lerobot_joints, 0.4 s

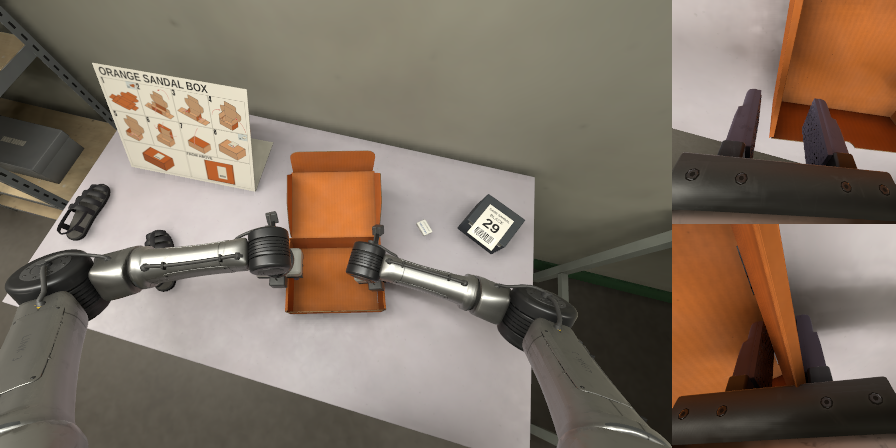R joints 34 25 -77 101 32 -104 70, 365 -122 38, 1 -33 -94, 2 -94 33, 24. L joints 50 37 -85 120 52 -89 83, 356 118 139, 1 0 -100, 2 -100 0, 40. Torso joints 481. Base. Head 0 69. Camera 216 0 804, 36 0 -93, 0 -100 0
{"right_j1.pos": 34.1, "right_j2.pos": 24.9, "right_j3.pos": -77.3, "right_j4.pos": 100.5, "right_j5.pos": 32.3, "right_j6.pos": -103.6, "right_j7.pos": 70.1, "right_grip.pos": 26, "left_j1.pos": 50.0, "left_j2.pos": 37.3, "left_j3.pos": -85.0, "left_j4.pos": 120.3, "left_j5.pos": 52.5, "left_j6.pos": -89.0, "left_j7.pos": 83.0, "left_grip.pos": 43, "t1.pos": 480.9, "forward.pos": 0.0, "left.pos": 0.0, "turn_left.pos": 0.0, "pan.pos": 0.0, "tilt.pos": 68.7}

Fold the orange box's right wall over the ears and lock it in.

{"right_j1.pos": 33.8, "right_j2.pos": 24.3, "right_j3.pos": -77.8, "right_j4.pos": 98.7, "right_j5.pos": 31.8, "right_j6.pos": -103.0, "right_j7.pos": 69.9, "right_grip.pos": 23, "left_j1.pos": 50.7, "left_j2.pos": 37.5, "left_j3.pos": -84.4, "left_j4.pos": 121.3, "left_j5.pos": 53.7, "left_j6.pos": -90.2, "left_j7.pos": 83.4, "left_grip.pos": 43, "t1.pos": 479.9, "forward.pos": 0.0, "left.pos": 0.1, "turn_left.pos": 0.0, "pan.pos": -0.1, "tilt.pos": 68.7}
